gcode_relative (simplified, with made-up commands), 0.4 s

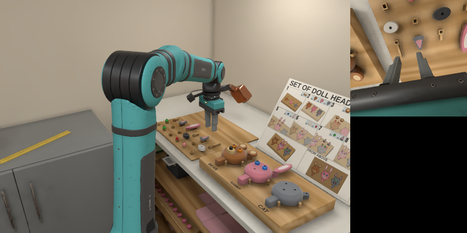R 481 449 90, 0 -1 -100, -16 99 -1, 34. Base. Camera -10 -617 666, 28 87 -41, 95 -32 -3

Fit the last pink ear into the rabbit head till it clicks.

G91 G1 X-21.6 Y87.7 Z-16.9 A0.0 B0.0 C0.3 S34.0
